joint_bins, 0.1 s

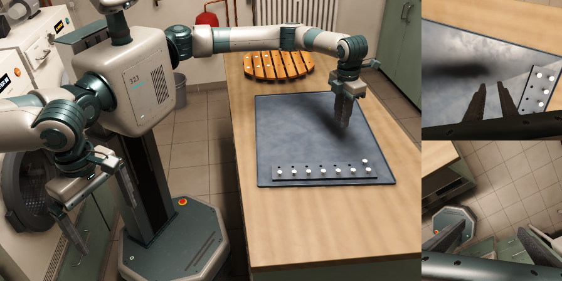R joints -4 113 17 124 -65 87 -143, 403 -451 243, 0 0 -100, 0 -100 0, 128. L joints 80 44 -70 87 -97 102 93, 669 321 96, -1 0 -100, 79 -61 -1, 28. Torso joints 669. Base. Camera 901 -672 791, -51 62 -60, 82 56 -12

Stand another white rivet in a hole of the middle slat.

128 128 128 128 128 128 128 255 130 116 126 111 125 126 123 56 128 128 128 128
